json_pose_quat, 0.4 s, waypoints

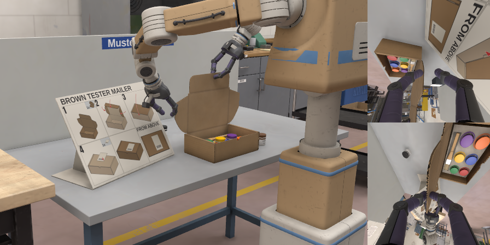R 495 -30 290, 27 52 -81, -95 2 -31, 0, tips 0 -8 147, 0 8 147. L 505 206 171, 20 -58 -79, 95 33 0, 23, tips 0 20 146, 0 -20 146. Base. Camera -700 1246 548, 71 -66 -25, -68 -73 2
{"right": {"position": [0.495, -0.030, 0.290], "rotation": [0.298, -0.697, 0.647, 0.083], "gripper": 0.000, "thumb": [0.000, -0.008, 0.147], "index": [0.000, 0.008, 0.147]}, "left": {"position": [0.505, 0.206, 0.171], "rotation": [0.265, 0.550, 0.770, -0.187], "gripper": 0.023, "thumb": [0.000, 0.020, 0.146], "index": [0.000, -0.020, 0.146]}, "base": [0.000, 0.000, 0.000]}

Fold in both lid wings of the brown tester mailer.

{"right": {"position": [0.472, -0.029, 0.280], "rotation": [0.391, -0.702, 0.594, -0.024], "thumb": [0.000, 0.004, 0.140], "index": [0.000, -0.010, 0.137]}, "left": {"position": [0.505, 0.206, 0.172]}}
